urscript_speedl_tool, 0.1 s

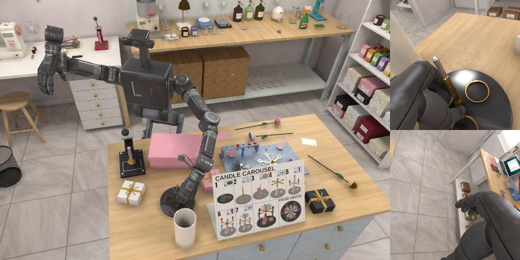R -610 732 1098, 0 100 0, -21 0 -98, 96, tips 15 -12 123, 21 106 124, 4 106 125, -13 107 122, -28 104 102. L -55 1147 788, -35 93 13, 34 0 94, 3, tips 15 -33 124, 16 -58 126, 7 -45 62, -10 -43 55, -22 -42 51. Base. Camera 1186, 1 67 74, 100 -2 0

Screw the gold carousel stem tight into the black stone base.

speedl(in_tool([0.000, 0.000, 0.000, 0.00, 0.00, 0.00]), a=5) # right
rq_move(0) # right
set_thumb([0.000, 0.000, 0.000]) # right
set_index([0.000, 0.000, 0.000]) # right
set_middle([0.000, 0.000, 0.000]) # right
set_ring([0.000, 0.000, 0.000]) # right
set_little([0.000, 0.000, 0.000]) # right
speedl(in_tool([0.000, 0.000, 0.000, 0.01, 0.04, -0.03]), a=5) # left
rq_move(255) # left
set_thumb([0.000, 0.050, 0.015]) # left
set_index([-0.010, -0.060, 0.020]) # left
set_middle([0.000, 0.000, 0.000]) # left
set_ring([0.000, 0.000, 0.000]) # left
set_little([0.000, 0.000, 0.000]) # left
set_base([0.000, 0.000, 0.00])
